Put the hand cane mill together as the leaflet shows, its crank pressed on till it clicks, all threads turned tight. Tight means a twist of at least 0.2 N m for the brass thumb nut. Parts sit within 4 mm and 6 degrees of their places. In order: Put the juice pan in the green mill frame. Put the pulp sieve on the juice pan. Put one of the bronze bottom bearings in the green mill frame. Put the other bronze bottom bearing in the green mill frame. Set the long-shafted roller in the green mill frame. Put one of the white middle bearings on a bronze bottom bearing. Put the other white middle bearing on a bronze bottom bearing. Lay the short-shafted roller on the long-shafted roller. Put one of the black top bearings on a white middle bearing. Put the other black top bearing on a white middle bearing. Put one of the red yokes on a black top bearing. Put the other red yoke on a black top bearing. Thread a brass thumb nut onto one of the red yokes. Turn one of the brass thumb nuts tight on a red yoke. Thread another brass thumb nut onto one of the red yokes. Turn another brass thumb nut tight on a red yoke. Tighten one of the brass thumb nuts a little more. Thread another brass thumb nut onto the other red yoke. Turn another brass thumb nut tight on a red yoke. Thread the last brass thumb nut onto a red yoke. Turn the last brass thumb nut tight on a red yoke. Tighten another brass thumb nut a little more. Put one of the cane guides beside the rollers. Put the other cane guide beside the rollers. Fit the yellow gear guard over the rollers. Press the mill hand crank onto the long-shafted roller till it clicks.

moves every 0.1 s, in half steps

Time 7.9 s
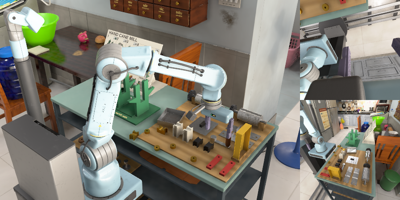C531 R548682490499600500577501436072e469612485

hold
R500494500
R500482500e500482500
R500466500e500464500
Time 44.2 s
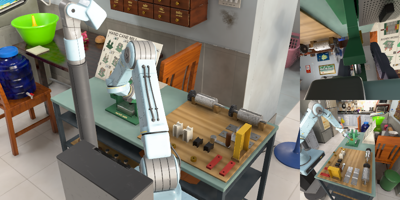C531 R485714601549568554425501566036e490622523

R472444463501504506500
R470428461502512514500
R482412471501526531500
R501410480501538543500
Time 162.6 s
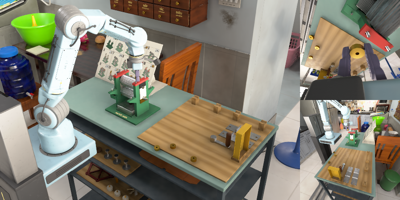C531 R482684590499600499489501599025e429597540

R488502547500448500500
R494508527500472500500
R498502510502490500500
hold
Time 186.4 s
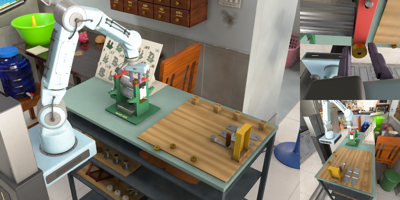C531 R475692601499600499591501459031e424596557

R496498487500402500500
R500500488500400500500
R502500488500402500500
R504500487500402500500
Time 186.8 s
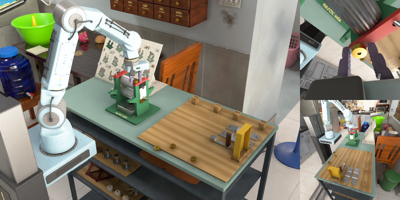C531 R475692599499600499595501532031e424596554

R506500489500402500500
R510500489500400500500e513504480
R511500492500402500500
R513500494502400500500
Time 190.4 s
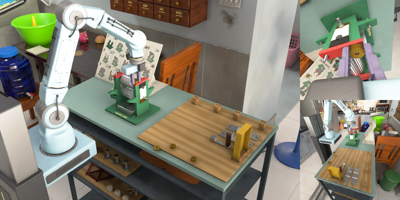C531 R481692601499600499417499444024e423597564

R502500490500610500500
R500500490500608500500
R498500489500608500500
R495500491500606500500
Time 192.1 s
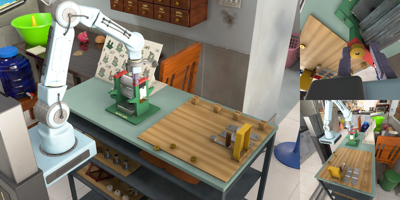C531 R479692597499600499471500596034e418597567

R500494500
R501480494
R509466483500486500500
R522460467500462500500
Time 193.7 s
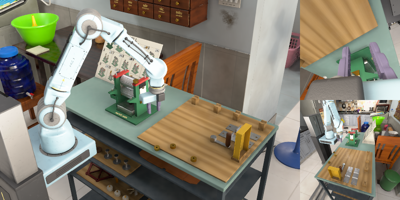C531 R504709561499600500416499446034e443604554

R534556453498414500500e557530461
R535558449500414500500
R537558447500416500500
R537554445500416498500
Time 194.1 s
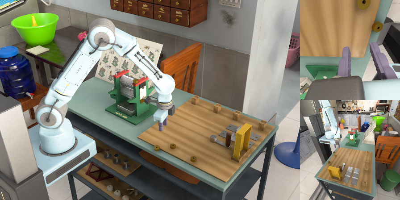C531 R512722550499600500465499406034e456612544

R535546449500420500500
R529532456500436500500
R521522471500454498500
R510510486500476498500
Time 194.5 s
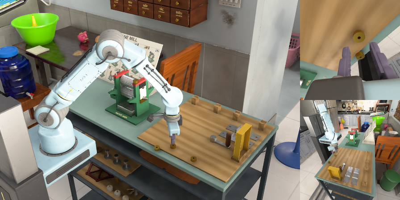C531 R518730540499600500514500401034e463619534

hold
hold
R500516500
R500534500
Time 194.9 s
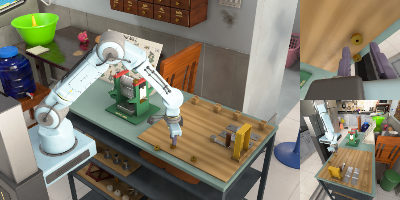C531 R518731540499600500517500401034e464620533

R502538500
R500532500
R501524496
R501516496
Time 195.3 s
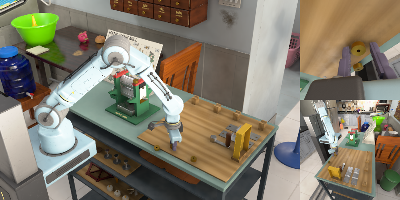C531 R518738540499600500517500401034e468624533

hold
hold
R500500500
hold
R500500500500500500465
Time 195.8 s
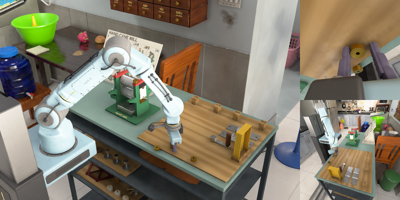C531 R518739539499600500517500401034e468624533

hold
hold
hold
R500498500
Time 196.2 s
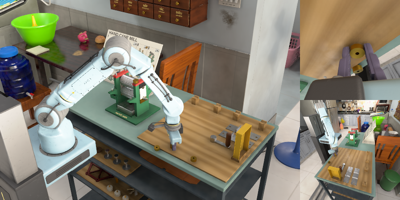C531 R518739539499600500517500401024e468624533

R497484508500490500500
R491470519498474500500
R483460540498446500500
R478456559500424500500
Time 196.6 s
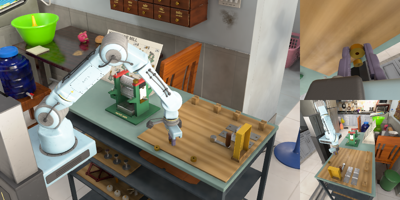C531 R517734544499600499538499407024e465620534

R473450565500414502500
R473444565500412502500e468472495
R475440565502410500500
R476442561502412500500
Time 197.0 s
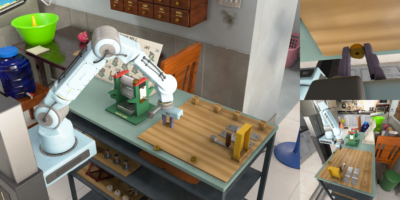C531 R512723556499600499582500443024e458614534

R474442561500410500500
R476442559500410500500
R476442559500410502500
R476442557500412502500
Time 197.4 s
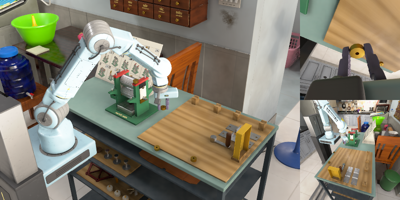C531 R506709571499600499599501516024e452609535

R476442561500408500500
R476442561502408500500
R476446561502410502500
R476448563500412502500e495498503
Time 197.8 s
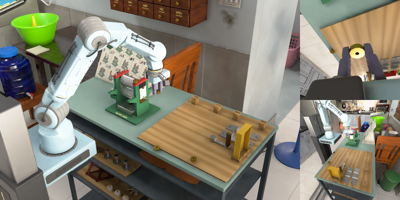C531 R501697584499600499566501575024e448607536

R473448566500410500500e501500506
R473454566500410500500
R473462568500410500500
R472472570500416502500
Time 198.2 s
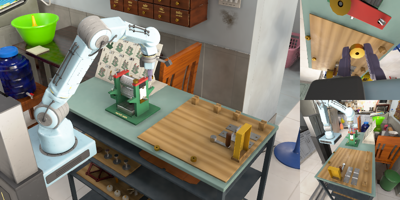C531 R495687599500600499503501600024e449607539

R476486561500430502500
R482498548500446500500
R488502526502470500500
hold
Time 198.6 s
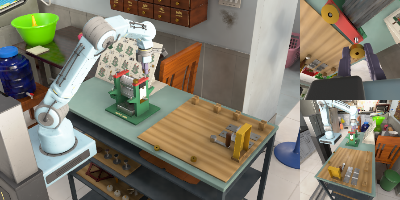C531 R491685609499600499463501593024e452609543

R500500500
R500500500500500500500
R500502500500498500500
R500508502500494500500
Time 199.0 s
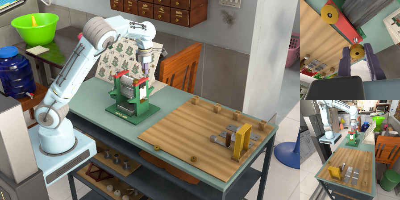C531 R491685609499600499463501593024e452609542

R499516504500490500500
R500520502500490500500
R500518500
R500518500
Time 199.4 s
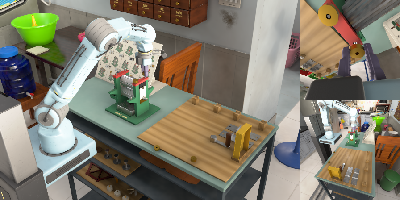C531 R491688610499600499457501590024e454611543

R500518500500506500500
R496514499500542500500
R492504501500582500500e482488511
R490504500500602500500e477484515
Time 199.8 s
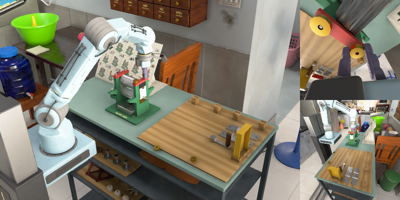C531 R490691609499600499487501599024e453610544

R489504502500604500500e475482518
R489502504500606500500e474484522
R491504507500606500500
R492504509500608500500
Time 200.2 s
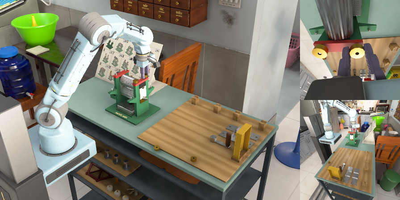C531 R487691610499600499561501579024e447606548

R494504509500608500500
R494504509500610500500
R496504512500610500500
R498502512500610500500
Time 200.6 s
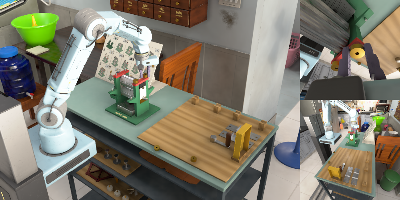C531 R486691612500600500598501521024e442604554

R500502510500610500500e492500523
R502504511500610500500
R505502509500608502500
R507502507500608502500
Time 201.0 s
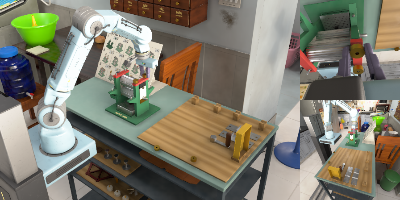C531 R487691614500600499576500435024e440603559

R507502505500610500500
R508502503500608500500
R510504502500610502500
R508504499500610502500
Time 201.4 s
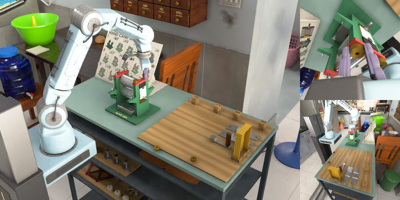C531 R490691615500600499504499400024e438603565

R509504497500612500500e495502515
R509502495500612500500e496500512
R507502493500614500500
R505502493502616500500
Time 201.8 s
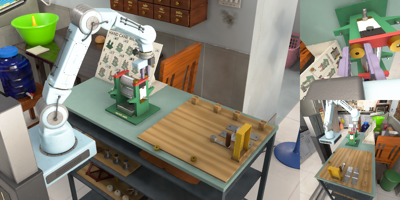C531 R492691614500600499427499432024e436603568

R504502490502612500500
R502502490500612500500
R500502490500608500500
R497502491500610500500
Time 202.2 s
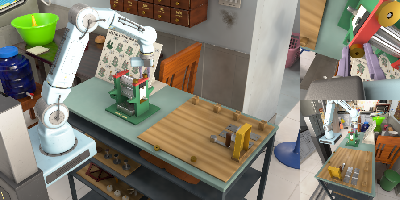C531 R493691612499600499400499508024e433603571

R495502491500610500500
R493502493500606498500e485496508
R493502495500606498500
R493502495500592500500
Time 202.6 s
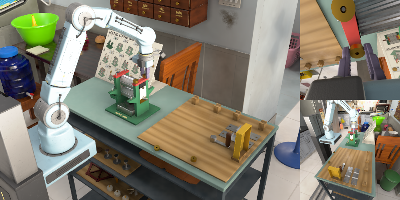C531 R491691610499600499437500578024e429602574

R496502499500550500500
hold
hold
R500502500500500500510
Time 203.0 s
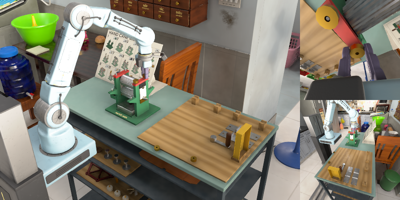C531 R491691609499600499456501590024e428602574

R500502500500500500507
hold
R500502502
R502502502500496500500
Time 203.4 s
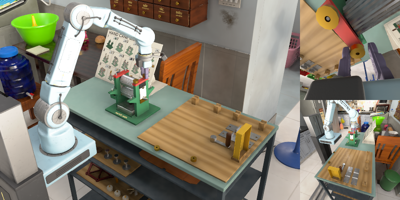C531 R491691609499600499456501590031e428602574

R504500503500462500500
R509498506500420500500
R511498508500398500500
R511500510500392500500
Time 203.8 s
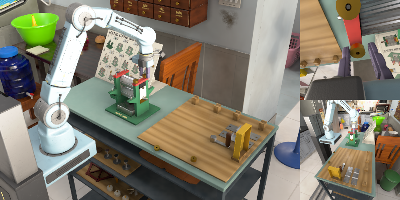C531 R492691610500600499418500557031e431602573

R506500511500392500500
R502500514500390500500e521504483
R500500514500390500500
R498500514500388502500
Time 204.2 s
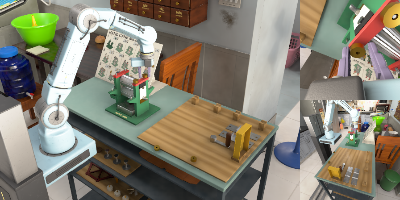C531 R493691613500600499402500479031e435603570

R494500513500386502500
R490500513500386500500
R489500508500388500500
R487500506500388500500
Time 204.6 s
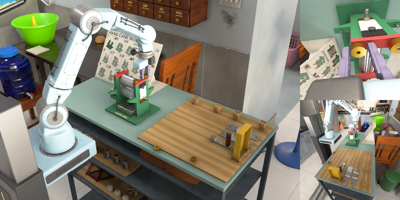C531 R491691616499600499452499412031e437604567

R485502504500388500500
R486500502500390500500e510500477
R486500500500392500500e510500475
R487500494500392500500e508500477
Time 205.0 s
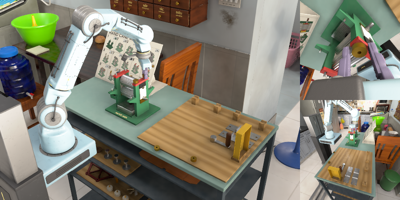C531 R488691616499600499523499403031e439604563

R487500492500392500500e506498477
R491500490500392500500e508498477
R494500489500394500500e508500477
R494500487500394500500e510502475
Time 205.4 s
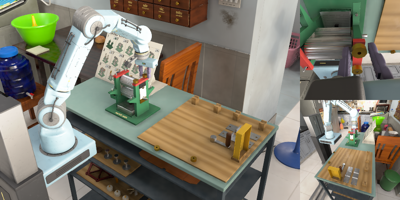C531 R486691614499600499592500460031e441603558

R496500485500392500500e510502473
R500500486500392500500e514504474
R504500487500394500500e517506472
R506500487500398500500
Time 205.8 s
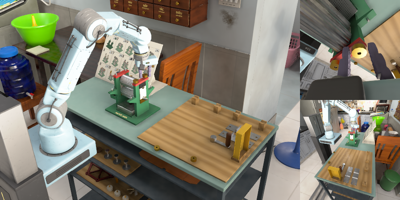C531 R486691611500600499592501538031e443604552

R508500489500398500500
R510500491500398500500
R511500494500398500500
R513500496500398500500
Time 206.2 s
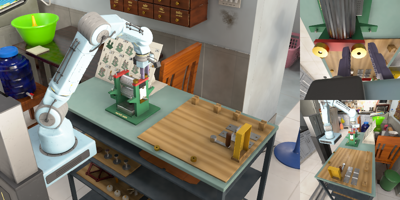C531 R488691609500600499539501592031e448606547

R512500498500396500500e534522475
R512500502500396502500
R512500504500406502500e538528480
R508500503500446500500e525520486
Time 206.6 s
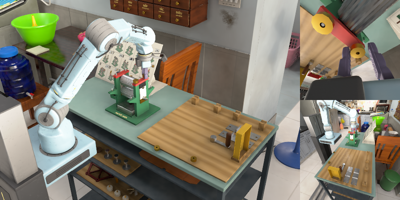C531 R490691609499600499464501593031e455612542

R502502502500482500500
R500502502
hold
R500500500500502500468
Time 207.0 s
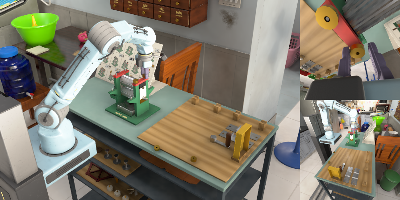C531 R491691609499600499457501590031e457613541

R498500502500506500500
R496500501500520500500
R492500501500556500500
R490500500500588500500
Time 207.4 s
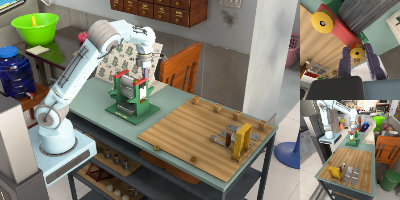C531 R490691609499600499476501597024e455611543

R488500502500602500500
R488500502500606500500
R489500504500606500500e474484520
R489500506500608500500e476486520
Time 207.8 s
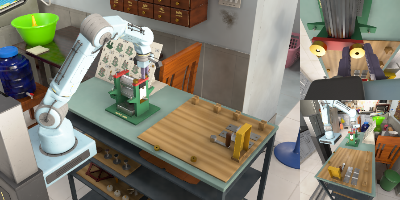C531 R488691610499600499551501586024e449607547

R490500509500608500500e476486524
R492500509500606500500e477488527
R494500511500606500500e480490525
R496500512500608500500e482492525
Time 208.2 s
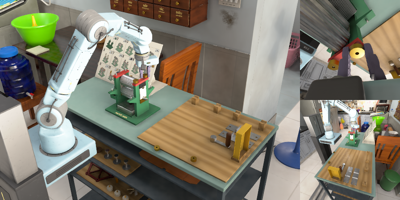C531 R486691612499600499598501522024e444605552

R500500512498608500500e484494526
R502500511498606500500e486496526
R502500511500608500500e488496524
R505500509500610500500e488498524
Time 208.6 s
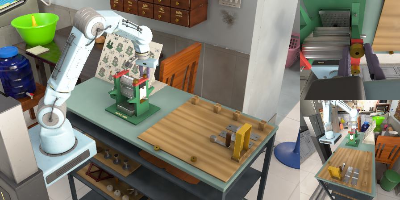C531 R487691614499600499583500444024e441604558

R507500507500608500500e490498523
R507500505500608500500e491500521
R510500504498610500500e491500521
R510500502498608500500
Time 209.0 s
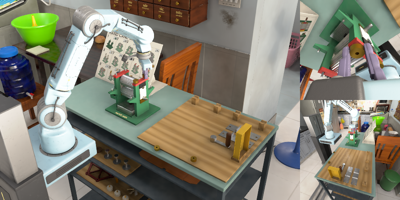C531 R489691615499600499515499401024e439604563

R508500499500610500500
R509500495500614500500
R507500493500612500500
R505500493500612500500
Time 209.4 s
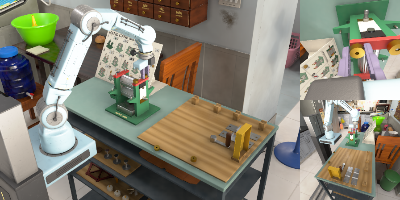C531 R492691615500600499436499423024e437604567

R504500490500612500500
R502500490500612500500e490498511
R500500490500608500500e490498509
R498500489500608500500e486496510
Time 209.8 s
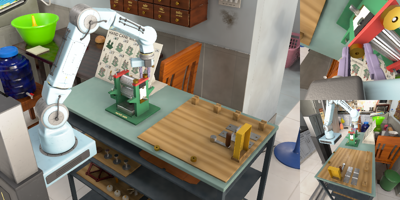C531 R493691612500600499400500495024e434603570

R496500489500610500500
R493500491500608500500
R491500492500606500500
R491500494500604500500
